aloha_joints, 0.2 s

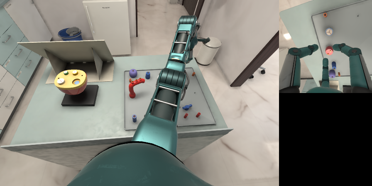R joints 24 68 46 -13 -70 -161, 682 -299 1010, 8 -4 -100, -73 68 -9, 48, tips 0 -32 152, 28 16 152, -28 16 152. Torso joints 622. Base. Head -5 54. Camera 102 -7 1506, 58 -5 -81, -9 -100 0
[0.425, 1.185, 0.801, -0.223, -1.226, -2.817, 0.32, 0.000, -0.032, 0.152, 0.028, 0.016, 0.152, -0.028, 0.016, 0.152, 0.622, 0.000, 0.000, 0.000, -0.086, 0.951]

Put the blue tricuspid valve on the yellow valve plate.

[0.469, 1.117, 0.759, -0.219, -1.103, -2.816, 0.32, 0.000, -0.032, 0.152, 0.028, 0.016, 0.152, -0.028, 0.016, 0.152, 0.622, 0.000, 0.000, 0.000, -0.083, 0.951]
